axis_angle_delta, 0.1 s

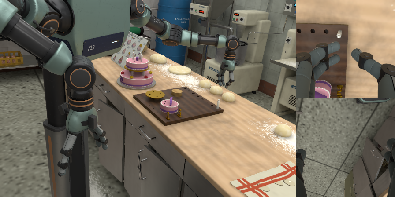R 359 -358 267, 0 0 -100, 0 100 0, 126, tips 0 -75 146, 12 74 147, -12 74 147. L 422 665 179, 0 0 -100, 86 -50 0, 18, tips 0 18 145, 12 -17 147, -12 -17 147. Base. Camera 814 -802 727, -47 78 -41, 84 54 6

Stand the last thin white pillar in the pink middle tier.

right position: 0.0 0.0 0.0
left position: -0.8 -0.2 -4.0; rotation: -0.47 -0.88 -0.02 0.1; gripper: 1.8; thumb: 0.0 0.0 0.0; index: 0.0 0.0 0.0; middle: 0.0 -0.1 0.0
base: 0.0 0.0 0.0
